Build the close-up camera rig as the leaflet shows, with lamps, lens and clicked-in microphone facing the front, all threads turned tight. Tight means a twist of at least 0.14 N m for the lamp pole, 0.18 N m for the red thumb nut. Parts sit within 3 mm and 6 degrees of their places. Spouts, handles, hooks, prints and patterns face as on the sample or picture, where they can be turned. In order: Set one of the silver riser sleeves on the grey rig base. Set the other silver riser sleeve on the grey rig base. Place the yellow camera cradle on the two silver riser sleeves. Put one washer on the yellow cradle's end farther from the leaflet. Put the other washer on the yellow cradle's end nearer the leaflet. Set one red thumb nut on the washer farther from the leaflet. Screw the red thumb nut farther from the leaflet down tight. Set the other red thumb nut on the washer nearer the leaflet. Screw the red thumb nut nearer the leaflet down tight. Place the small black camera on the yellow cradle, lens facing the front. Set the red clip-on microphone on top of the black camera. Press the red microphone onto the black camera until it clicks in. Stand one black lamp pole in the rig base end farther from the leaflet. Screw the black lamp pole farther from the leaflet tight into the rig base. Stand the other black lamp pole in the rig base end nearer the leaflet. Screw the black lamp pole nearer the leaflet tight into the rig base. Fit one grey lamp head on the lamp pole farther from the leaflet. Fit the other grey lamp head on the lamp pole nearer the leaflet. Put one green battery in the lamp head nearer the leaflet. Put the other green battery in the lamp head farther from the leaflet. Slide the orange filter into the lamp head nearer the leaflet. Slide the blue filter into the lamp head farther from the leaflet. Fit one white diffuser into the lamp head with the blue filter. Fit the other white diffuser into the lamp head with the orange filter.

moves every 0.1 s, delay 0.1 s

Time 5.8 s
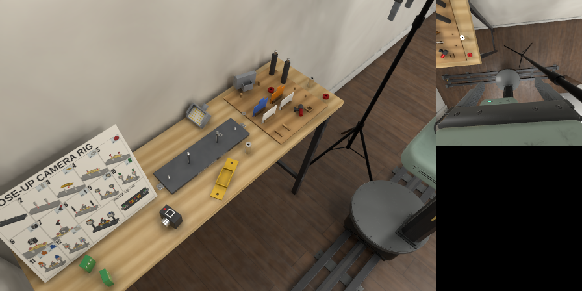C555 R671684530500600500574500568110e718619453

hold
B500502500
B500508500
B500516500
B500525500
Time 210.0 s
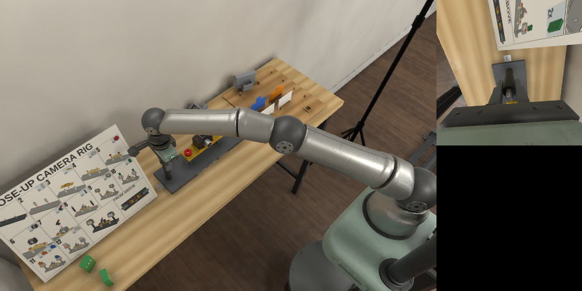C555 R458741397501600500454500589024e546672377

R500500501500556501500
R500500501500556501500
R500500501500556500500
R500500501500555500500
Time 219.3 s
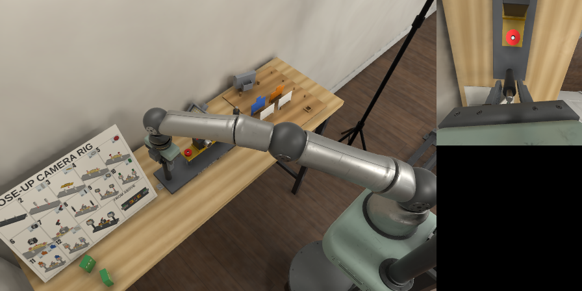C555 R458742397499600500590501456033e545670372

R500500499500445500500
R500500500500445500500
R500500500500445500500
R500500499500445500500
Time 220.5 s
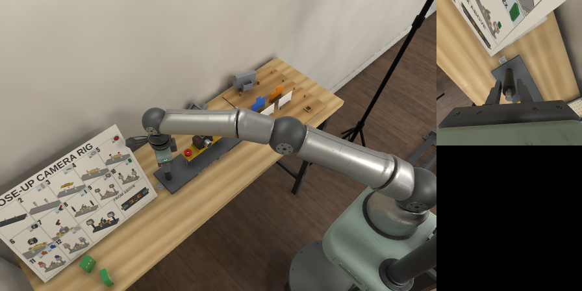C555 R458742397500600500452500588033e546671377

R501500500501445499500
R501500501501445500500
R500500500500446500500
R500500500500446500500
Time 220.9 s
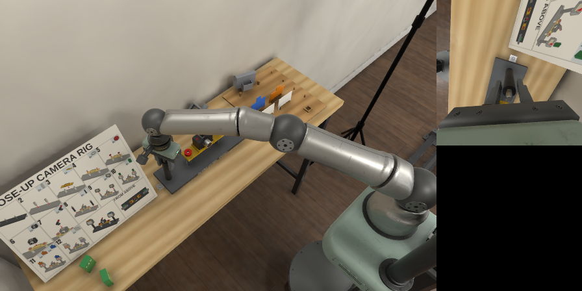C555 R459741397500600501402500522033e547671379

R500501500500445500500
R501499500500445500500
R500500500500445500500
R500500500500449500478
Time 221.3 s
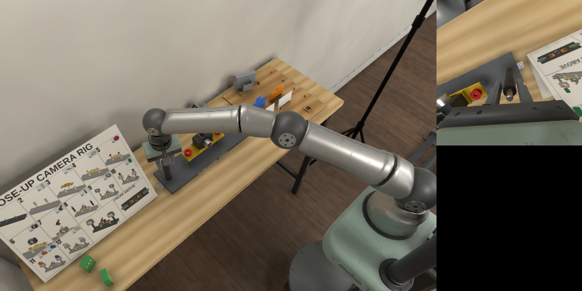C555 R459741397500600501419500442033e547671382

R500500500500469500500
R500500500501489500500
hold
hold
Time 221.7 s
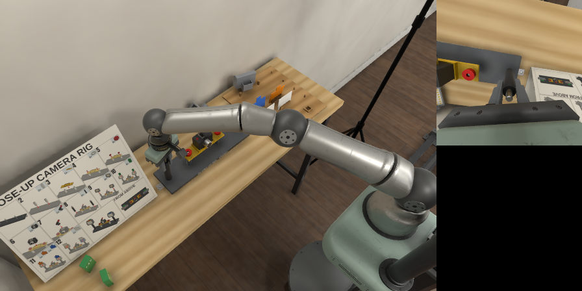C555 R459742397499600501447500415024e548671382

hold
R500500501500524500500
R500500500500547500500
R500500500500554500500
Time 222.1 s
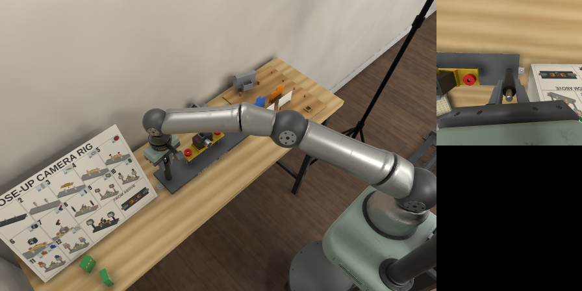C555 R459742397500600501421500439024e547671381

R500500500500555500500
R500500500500555500500
R500500500500555500500
R500500500500555500500
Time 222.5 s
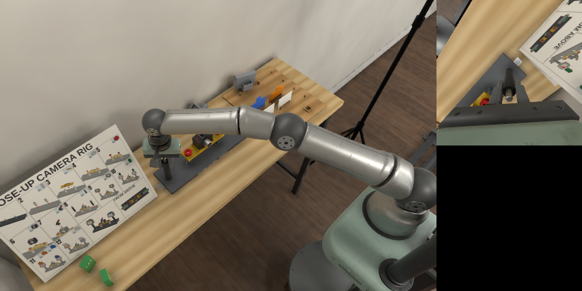C555 R458742397500600501402500519024e546672379

R500500500500555500500
R500500500500555500500
R500500501500555500500
R500500501500554501500
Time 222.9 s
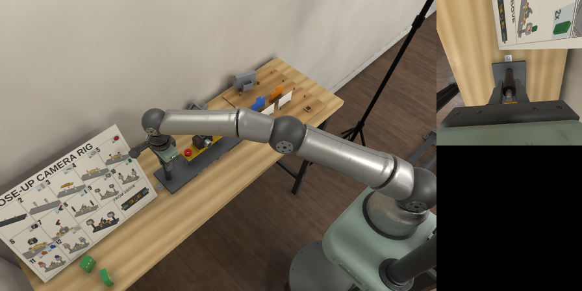C555 R458742397501600500449500586024e546672377

R500500501500555501500
R500500501500555500500
R500500501500555500500
R500500501500555501500
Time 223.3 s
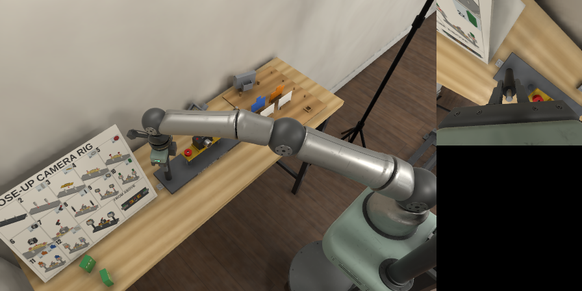C555 R458742397500600500530500595024e545672375

R500500501500555501500
R500500501500555500500
R500500501500555500500
R500500501500555501500
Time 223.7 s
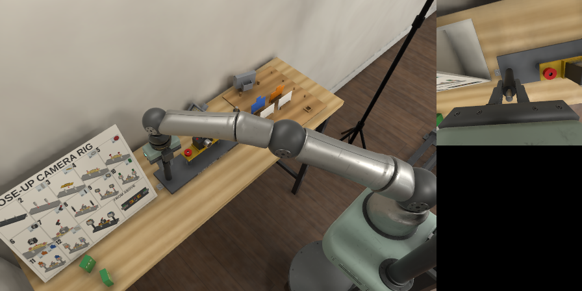C555 R458742397500600499591500541024e545671373

R500500501500555501500
R500500501500555501500
R500500501501554500500
R500500501501554500500
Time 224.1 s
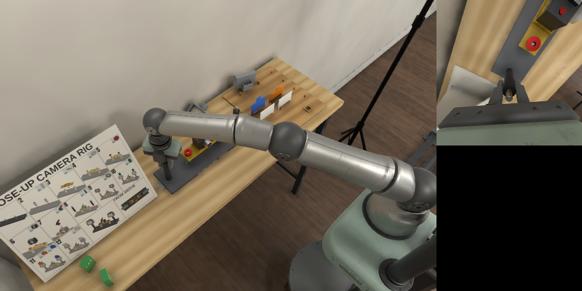C555 R458742397500600500591500460024e545671371

R500500501501555501500
R500500501501555500500
R500500501501551500500
R500500501501532500500
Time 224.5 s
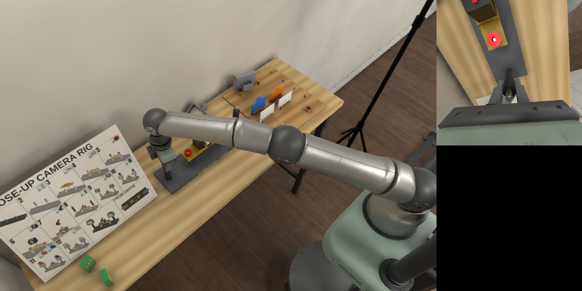C555 R459742397500600500533500406024e544671369

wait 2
R500500501501500500500
hold
R500500501501499500510
R500500501501499500509
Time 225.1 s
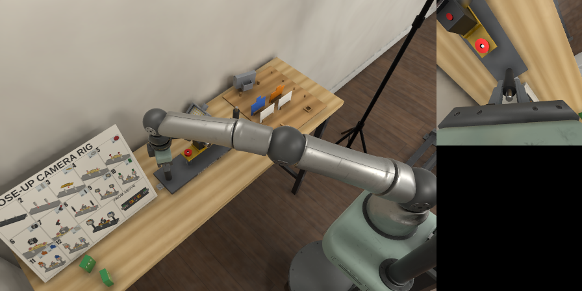C555 R459742397500600500523500403024e544671368

hold
hold
R500500499500496500500
R500500500500477500500
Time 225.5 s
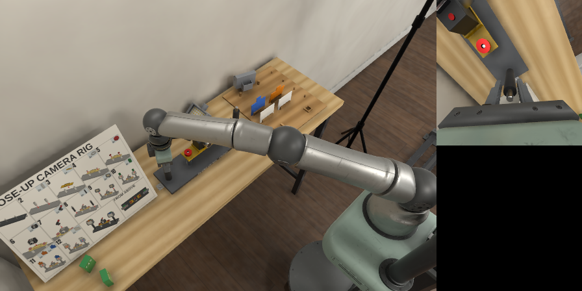C555 R459742397500600501525501403033e544671368

R500500500500456500500
R500500501500447500500
R500500500500445500500
R500500500500445500500
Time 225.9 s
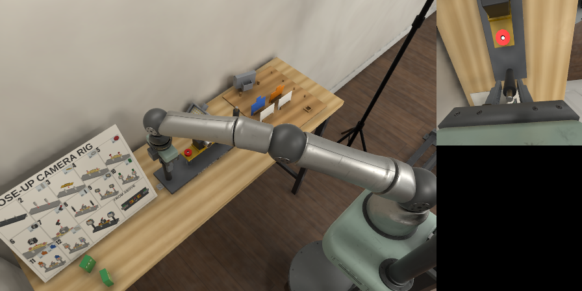C555 R459742397499600500579501438033e545670370

R500500500500445500500
R499499500500445500500
R500499500500445499500
R500500500501446499500
